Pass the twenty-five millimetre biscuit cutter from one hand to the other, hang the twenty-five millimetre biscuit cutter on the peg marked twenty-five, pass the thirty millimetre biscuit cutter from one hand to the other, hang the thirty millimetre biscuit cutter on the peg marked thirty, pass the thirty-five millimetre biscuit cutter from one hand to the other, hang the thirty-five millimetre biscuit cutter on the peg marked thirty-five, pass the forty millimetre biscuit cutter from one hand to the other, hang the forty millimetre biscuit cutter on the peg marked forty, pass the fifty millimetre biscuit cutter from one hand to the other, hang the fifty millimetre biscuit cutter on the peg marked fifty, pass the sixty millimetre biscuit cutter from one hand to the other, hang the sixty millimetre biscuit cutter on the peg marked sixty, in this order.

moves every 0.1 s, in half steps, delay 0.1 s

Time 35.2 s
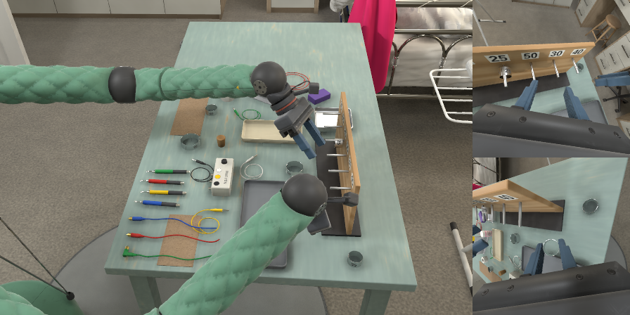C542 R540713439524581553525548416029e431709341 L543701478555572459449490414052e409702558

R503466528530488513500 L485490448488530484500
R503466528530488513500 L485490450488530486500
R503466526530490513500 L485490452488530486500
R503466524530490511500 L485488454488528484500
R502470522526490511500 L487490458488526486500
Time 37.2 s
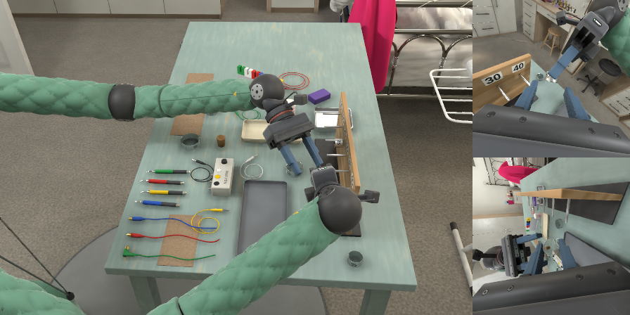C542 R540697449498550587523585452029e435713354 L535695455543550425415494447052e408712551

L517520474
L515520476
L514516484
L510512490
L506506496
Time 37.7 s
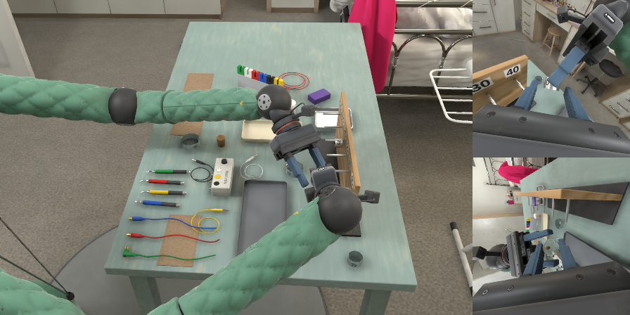C542 R540697449498550587523585452029e435713354 L539699448543550424415493447052e410711543

hold
hold
L502504502500500500468
hold
hold
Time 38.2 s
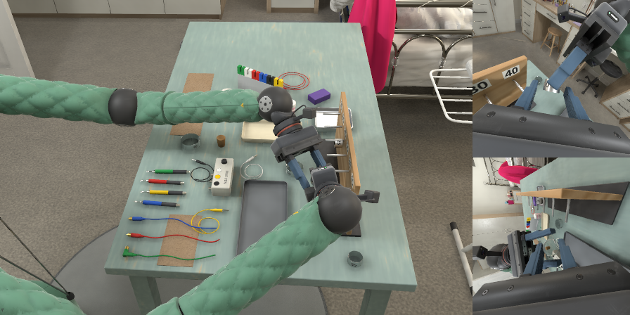C542 R540697449498550587523585452029e435713354 L539699448543550425415493447033e410711543

hold
hold
hold
hold
R502504502500500500523
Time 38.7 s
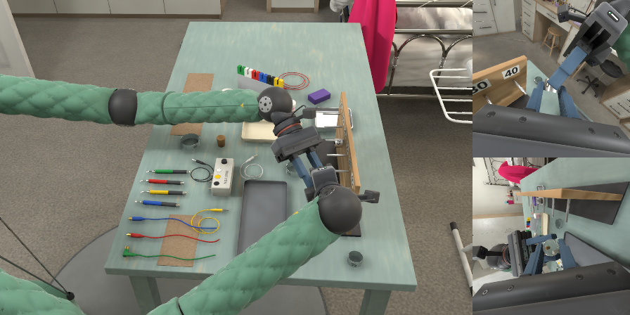C542 R540697449498550587523585452029e435713354 L539699448543550425415493447029e410711543

hold
hold
hold
R502502500 L502502506
R504492482 L496498514500498500500
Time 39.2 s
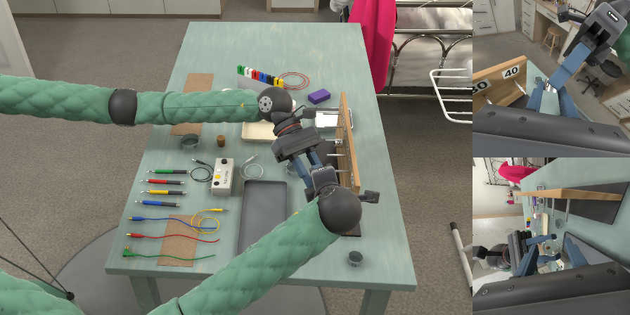C542 R540697449498550587523585452052e435713354 L539699448543550425415493447029e410711543

R505484464498500500505 L495494522502494502500e493502524
R509492452490504496500 L499502524504488506500
R513508452480508492500 L505512522508480512500
R517526466474510489500 L509518522510474514500
R520540482470512487500 L508518522510472514500
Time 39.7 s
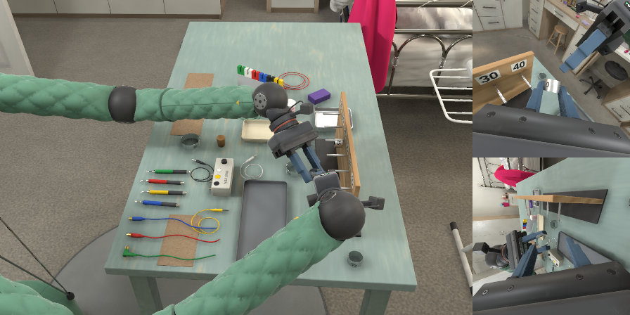C542 R541696438504558581525578443057e434708347 L539699453548556432423491437029e410710548

R520548488468512487500 L509522526512472516500
R520546486470512487500 L509522526512472516500
R520544484470514487500 L509520524512470514500
R518544484468514487500 L507520524512470516500
R520544484468512487500 L507520524512472516500
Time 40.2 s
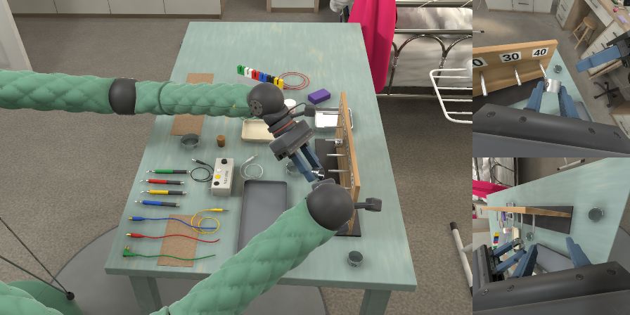C542 R546706434519576562525558422057e433706343 L540704458555568451442490420029e411705550

R520544484470512487500 L507520526512472516500
R520542484470512489500 L507520524510470514500
R518542484468512487500 L507520524510470514500
R518540486470512487500 L505520524512472516500
R518542484470514487500 L505518524512472516500
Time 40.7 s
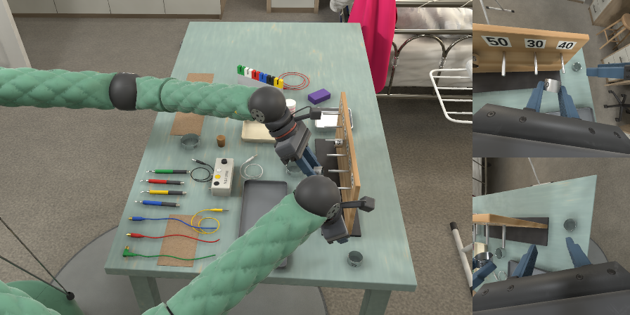C542 R551717429535587535521529407057e434703342 L541708464555580475467492406029e413699547

R516540486472512489500 L503518522510474514500
R514534488474510491500 L502516520510478512500
R512524492480508492500 L502510514508482510500
R508516494486506494500 L502510510504488508500
L502508508502494504500
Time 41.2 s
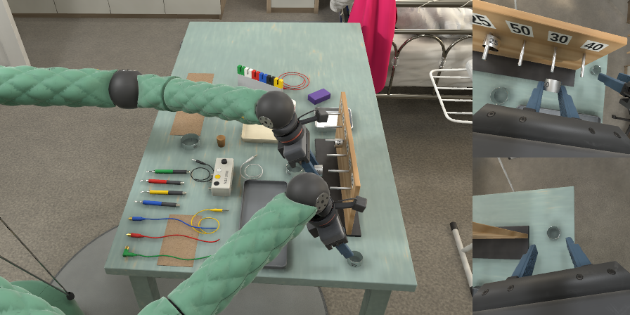C542 R554726425547588509512504401057e435702344 L542712469548588494490499400029e416694542

R504504500498500498500
R502504502
hold
hold
hold
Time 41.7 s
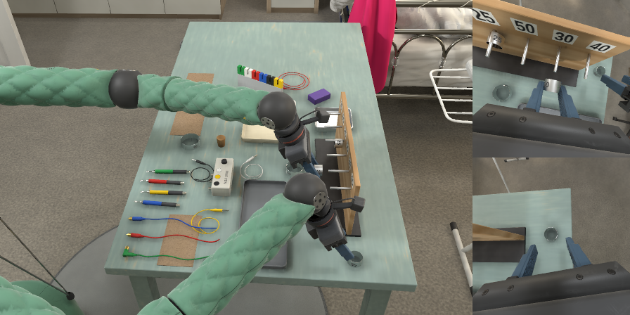C542 R555727424548587506512500401057e435702344 L542712470547588497493500400029e416693541

hold
hold
R512520504 L522504500
R524538505 L542504499
R528550505 L552504497
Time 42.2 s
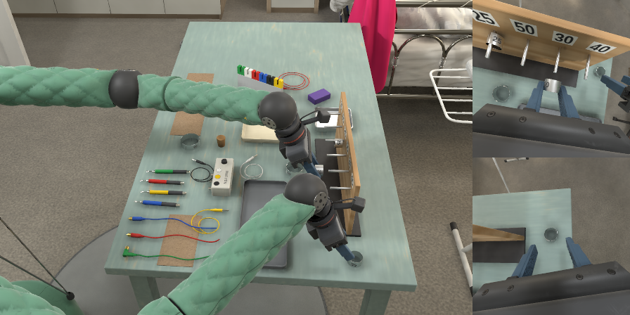C542 R556729424548587506512500401057e435703346 L545712470546588496493500400029e417691536

R526548505 L552506499
R522540505 L546506499
R518532504 L538506499
R514526504 L526512501
R510520504 L514516502
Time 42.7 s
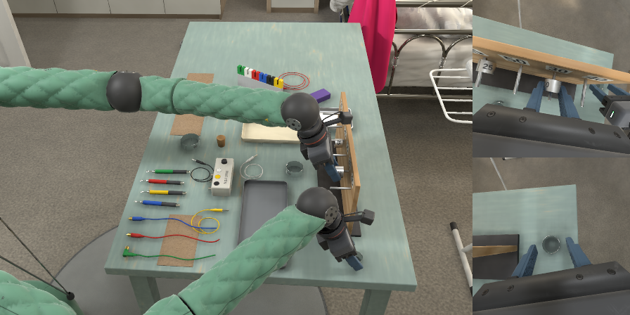C542 R562739425548587506512500401057e436705350 L556713469546589496493500400029e420685525

R506512504 L508512502
hold
L502504502
R502502500500500500468 L502504502500500500510
L502504502500498500509
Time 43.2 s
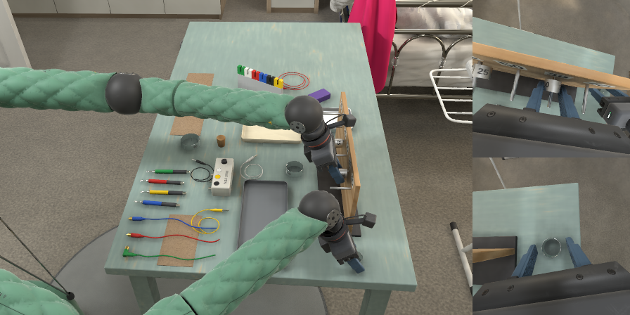C542 R563741425548587506512500401057e436706351 L557715469547588497493500400029e420684523

R502504502
hold
L504504502
hold
hold
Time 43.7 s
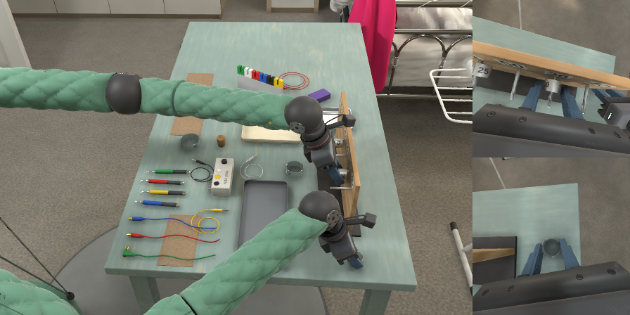C542 R563741425548587506512500401034e436706351 L557715469547588497494500400038e420684523

hold
hold
hold
hold
hold
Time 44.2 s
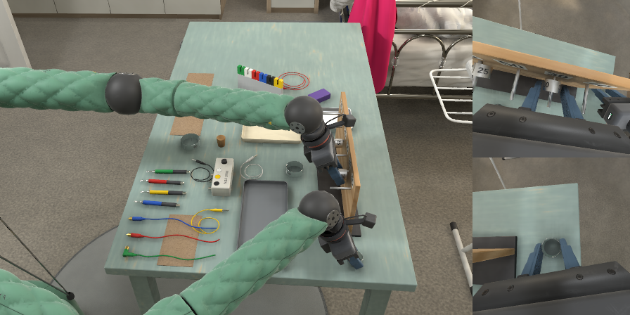C542 R563741425548587506512500401034e436706351 L557715469547588497494500400038e420684523

hold
hold
R496482502 L488494502e495514528
R490458500 L470482505
R486430502502500502500 L458470509498504500500
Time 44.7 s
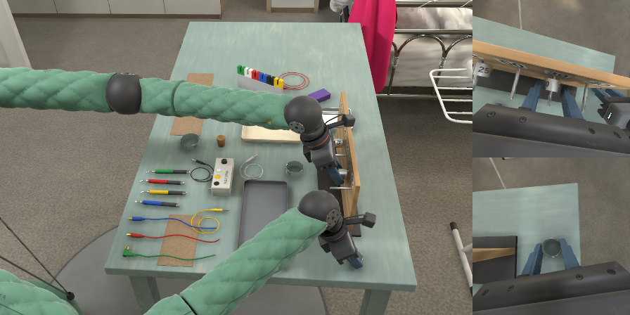C542 R562740425548587506512500401034e436706350 L556714469547588497494500400038e420686524

R484414504504498504500 L454462511494508496519
R490402506508496506500 L470466515490516492500
R496404508510496510500 L492474516486522490500
R500402512514496512500 L504480516482524490500
R500404518516494512500 L506478516482526488500
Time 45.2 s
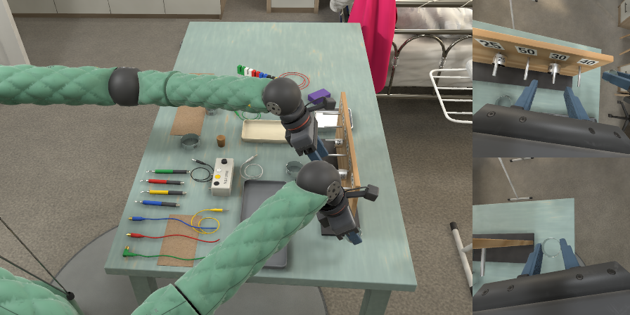C542 R559715426544589512514506401034e438696348 L547705472551585486483494402057e416691542

R497410534522490513500 L504478518484526486500
R495422554526490517500 L502478516484524486500
R493444564526490519500 L504478518482524486500
R494464570526488519500 L504476516482524488500
R494480574528488519500 L502478518484524488500
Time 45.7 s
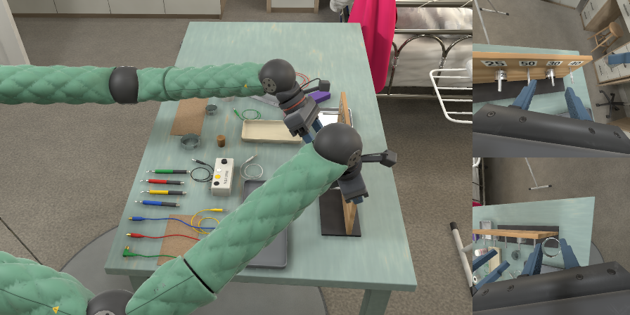C542 R557692436529589534519530406034e443688357 L547697476554574461459483411057e413697551

R494488578528488519500 L502478516484524486500
R492492580528488519500e507514546 L502478516482524486500
R492494580528490519500 L502476518482524488500
R494498578528490519500 L500478518484524488500
R494496578528488519500 L500476518484524486500
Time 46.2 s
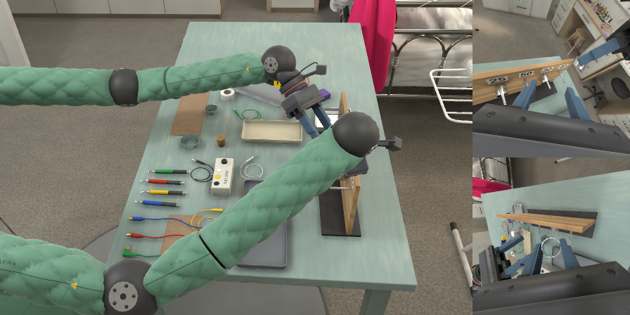C542 R554687457508580560520557421034e447689373 L547690480550560438437476426057e410701555

R494496572526490517500 L500480516486522488500
R494494568524492515500 L502482514486520490500
R497498552518494512500 L502486510490514492500
R499500538514494510500 L500492508494510494500
R500500520
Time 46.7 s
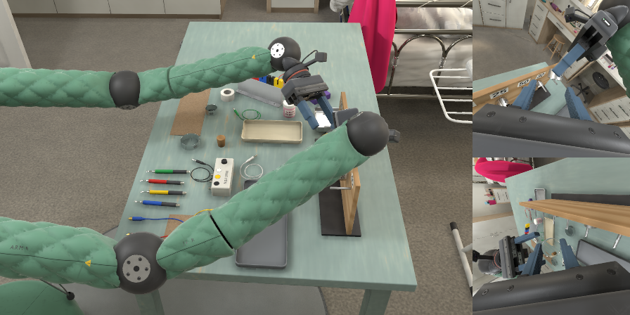C542 R552685476490563577516577438034e449690389 L547684484542546422422475443057e410702553

L502502504498502500500
L504502502498500500500
L504504502
hold
hold
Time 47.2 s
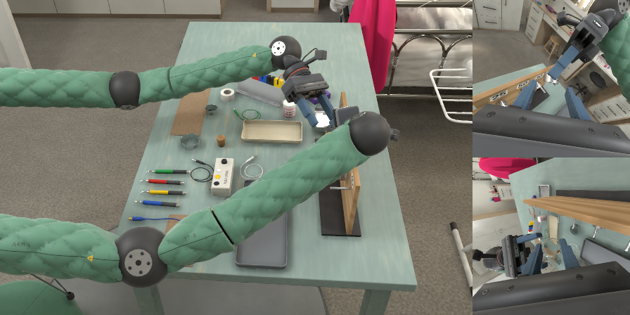C542 R552685478488561578515579441034e449689391 L547683484541544420420475445057e411703553

L502504504
R504504502
hold
hold
hold
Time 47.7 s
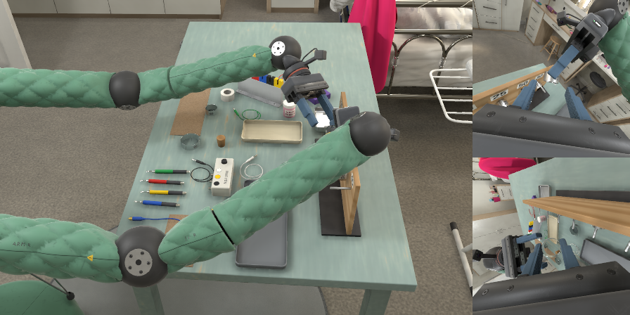C542 R552685478488561578515579441034e449689391 L547683484541544420420475445057e410703553

L510510490
L515518478
L517520474
L515518478
L512514482
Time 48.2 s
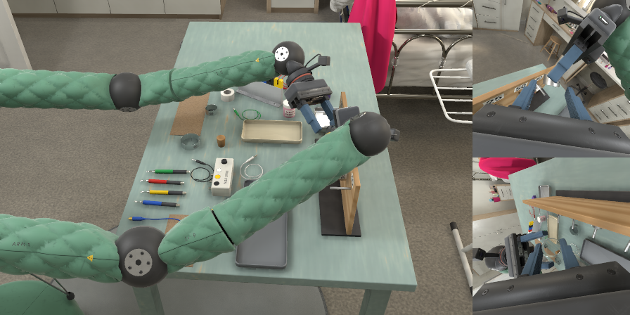C542 R552685478488561578515579441034e449689391 L549686480541544420420475445057e412702549

L510512490
L508508496
hold
hold
L502502502500500502468
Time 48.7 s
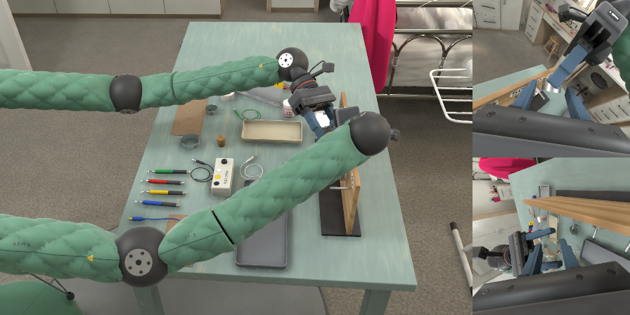C542 R552685478488561578515579441034e449689391 L551687477541544420420475445057e413701546

hold
hold
hold
L502504502
hold
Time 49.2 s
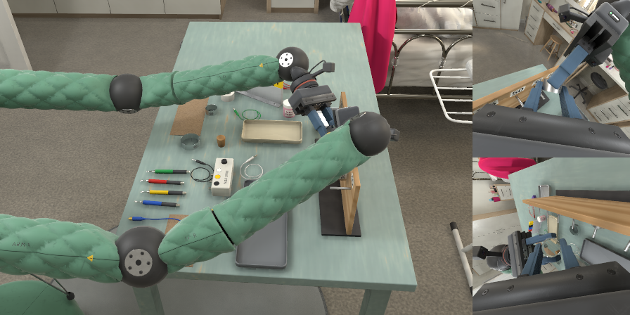C542 R552685478488561578515579441034e449689391 L551687477541544420421474445034e413701546

hold
hold
hold
R504504504500500500523
hold
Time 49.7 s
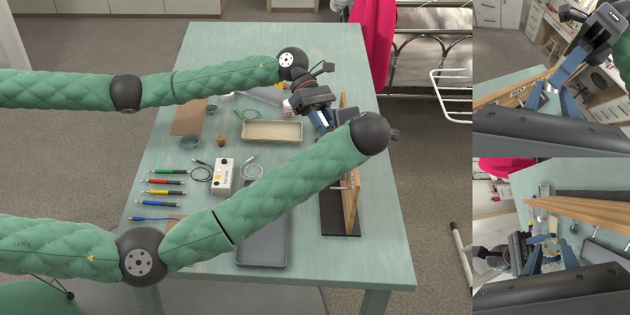C542 R552685478488561578515579441034e449689391 L551687477541544420421474445034e413701546

hold
hold
hold
hold
R504504500 L500502510500498500500
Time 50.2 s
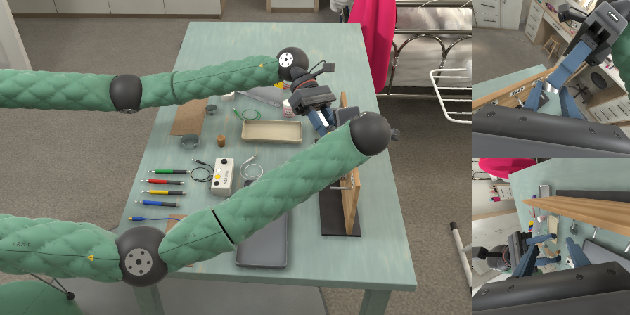C542 R552685478488561578515579441057e449689391 L551687476541544420420474445034e413701546

R504500498 L495498522
R504496494 L493502536504492504500e487512534
R504494492 L497516548510484508500
R506494490 L501530554514478512500
R506494490 L501538560518476514500
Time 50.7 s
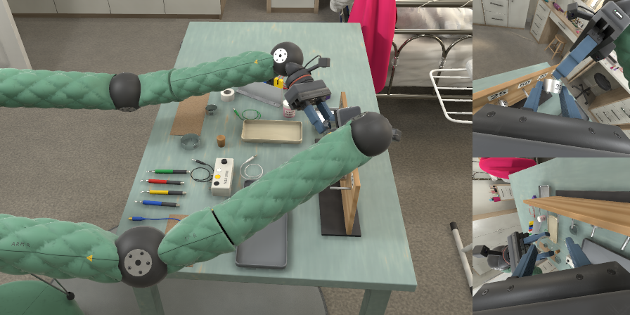C542 R552683476488561578516579441057e449688390 L549688485546550427427475437034e410703555

R506492486 L501538564520474516500
R506488484 L501538566518472516500
R506488484 L499536564518472516500
R506488484 L500536566520472516500
R506490482 L498536568520472516500
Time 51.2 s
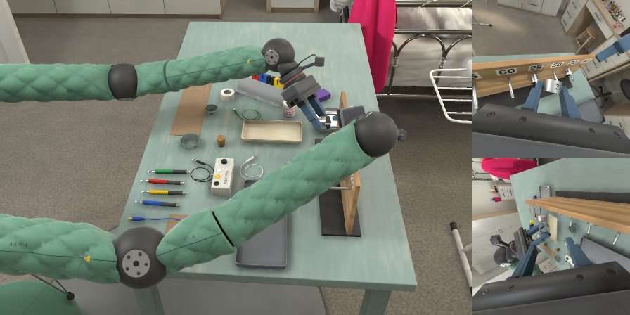C542 R553680472488561578516579441057e449686388 L549697500553567447447478418034e407701564

R508490484 L498538566518472516500
R508492486500500500505 L498538568520470516500e493486526
R506492488 L498536566520472516500
R506494488 L497534562518474516500
R504494492 L495532560518474514500
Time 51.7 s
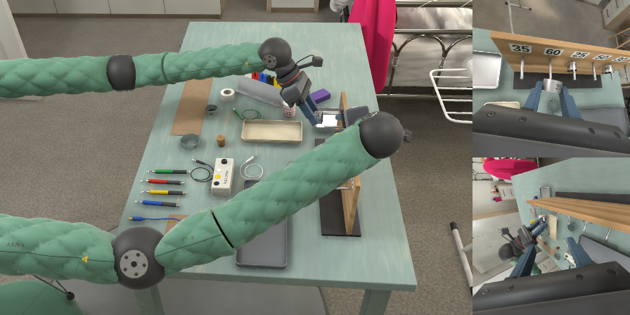C542 R554676466488561579516579441062e450683386 L547707519552583479476490403034e406696570

R504496494 L495528552516478512500
R504496496 L497522542512482510500
R504498498 L501516526506488506500
R504502500 L502510512
hold
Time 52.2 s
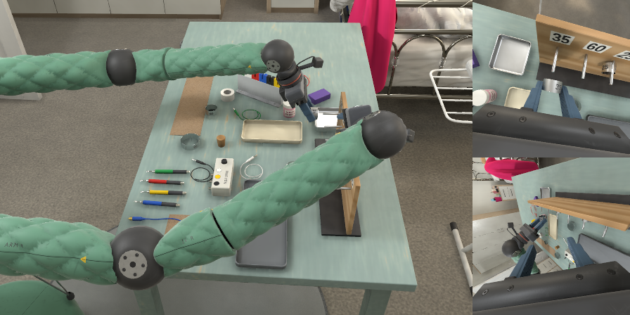C542 R554674464488561579516579441062e450682385 L546712530547588497493500400034e406693571

hold
hold
hold
hold
hold
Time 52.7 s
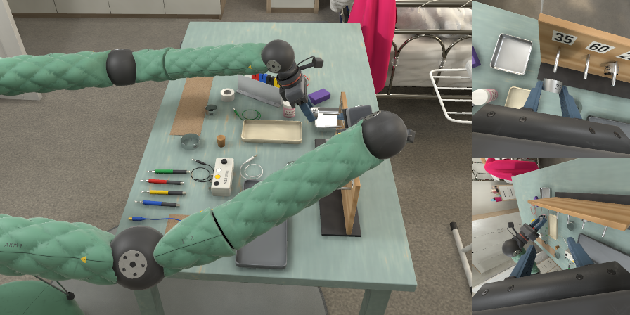C542 R554674464488561579516579441062e450682385 L546712530547588497493500400034e406693571

hold
hold
hold
hold
hold
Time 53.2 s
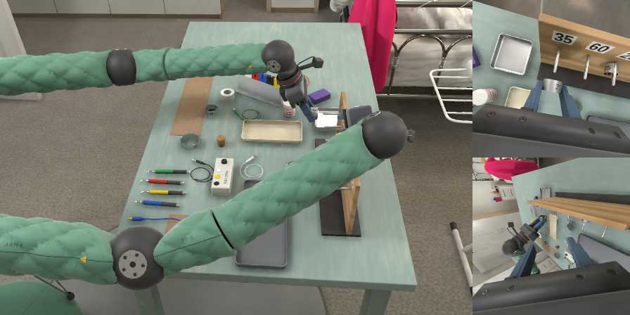C542 R554674464488561579516579441062e450682385 L546712530547588497493500400034e406693571

hold
L522506501500500502500
L542508499
L552508495
L552506499
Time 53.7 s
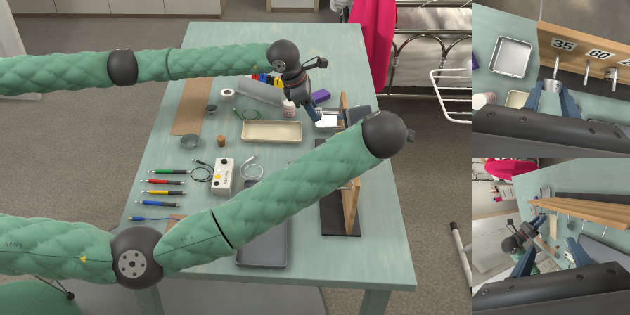C542 R554674464488561579516579441062e450682385 L550713530546589496493499400034e409691566

L546506499
L538510499
L526514501
L514516502500500500510
L508512502500500500509
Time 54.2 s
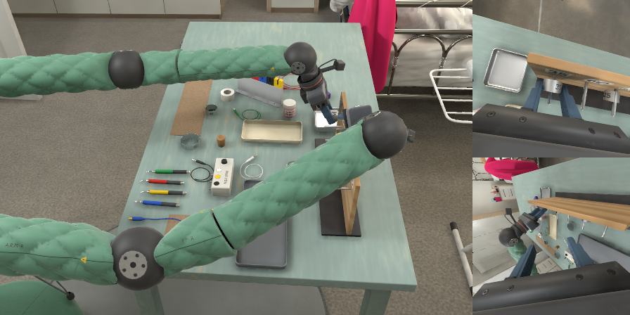C542 R554674464488561579516579441062e450682385 L561715529546589497493500400034e415684552

hold
hold
hold
hold
hold
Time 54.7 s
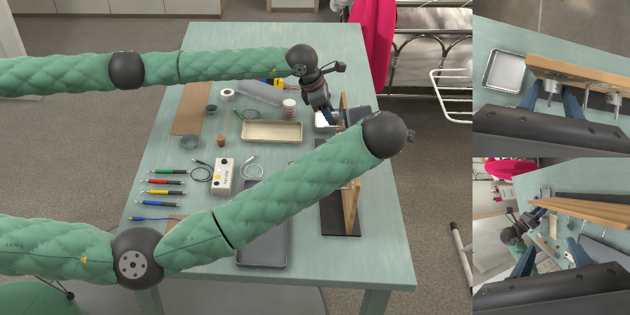C542 R554674464488561579516579441062e450682385 L561715529546589497493500400043e415684551

hold
hold
hold
hold
hold
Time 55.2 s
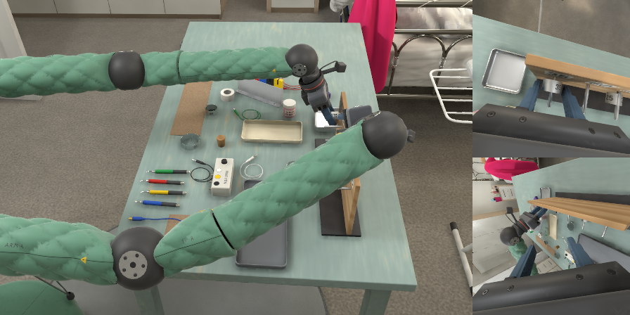C542 R554674464488561579516579441062e450682385 L561715529546589497493500400043e415684551

L484492502
L464480505
L442478515500498500500
L425480524500496500519e452538603
L413496538500494500500
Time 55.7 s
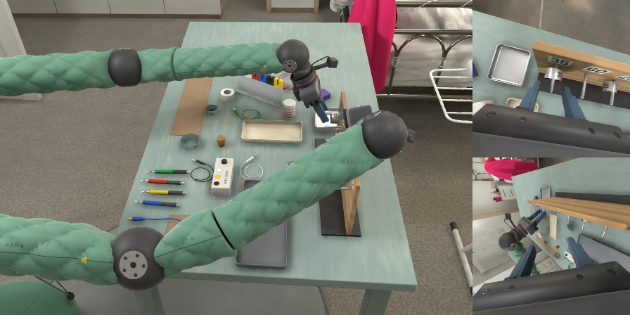C542 R554674464488561579516579441062e450682385 L551711531547588498494500400043e408691568

L409516546498490502500
L409524552498488504500
L409524552498488502500
L409524552498488502500
L409524552500488504500
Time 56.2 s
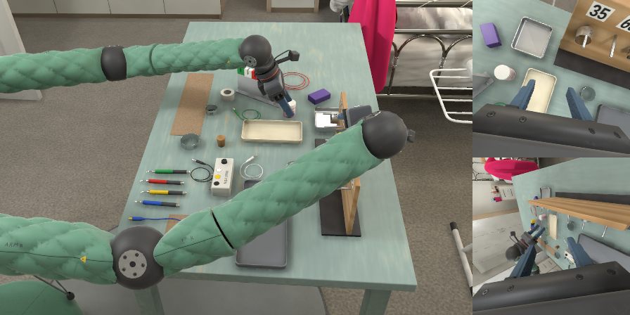C542 R554674464488561579516579441062e450682385 L528713542547588502503500400062e394700589

L407524554500488502500
L409524552498488502500
L409524550498488504500
L409524550500488504500
L409524552500486502500
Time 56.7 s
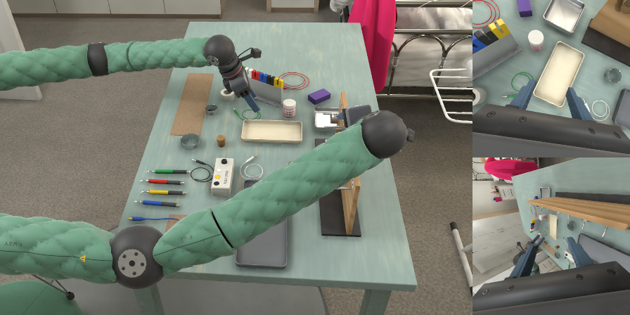C542 R554674464488561578516579441062e450682385 L503718555545589506515500401062e374707609

L409524552500486502500
L409524550500488502500
L409524550498488502500
L417522546498490502500
L423520544500490504500
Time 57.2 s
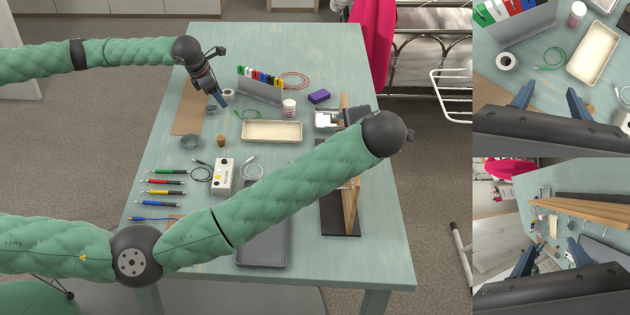C542 R554674465488561578516579441062e450682386 L477724569543589512527500404062e352710624

L441516533500492504500
L461512523500494502500
L480510510
hold
hold
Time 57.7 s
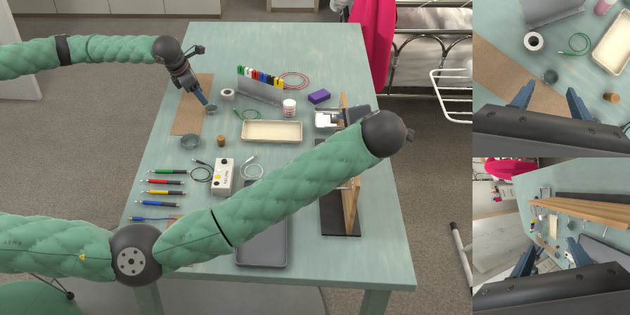C542 R554674465488561578516579441062e450682386 L462727577541590514533500406062e338710632

L502502500
hold
hold
hold
hold
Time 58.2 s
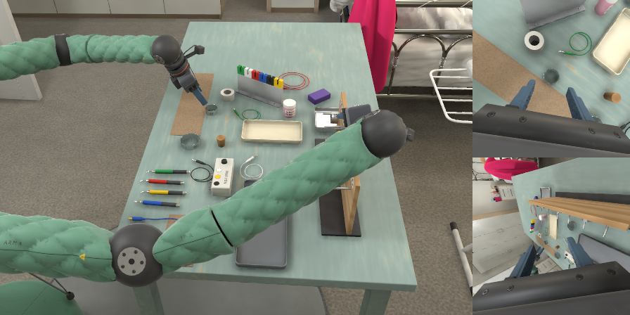C542 R554674465488561578516579441062e450682386 L462727577541590514533500406062e338710632

hold
L504502498
L504502496
hold
hold
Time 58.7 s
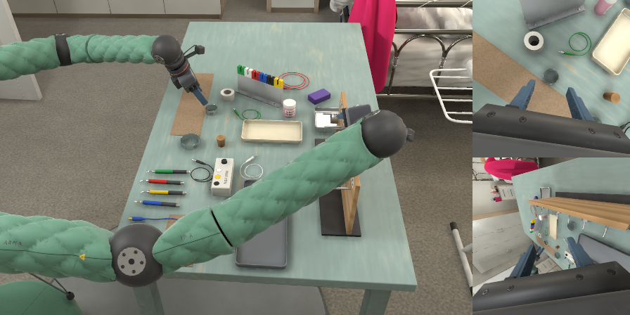C542 R554674465488561578516579441062e450682386 L462727577541590514533500406062e338710632

hold
L512522504
L520540508
L524548507
L524548505
